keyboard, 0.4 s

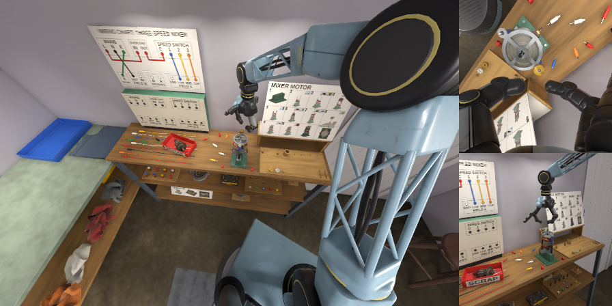R 75 573 589, -1 100 0, -56 0 83, 30, tips 0 -28 157, 30 124 158, 0 25 160, -30 124 157. Camera 806, 0 81 58, 100 0 0

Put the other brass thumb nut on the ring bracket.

> d30 s13 q27
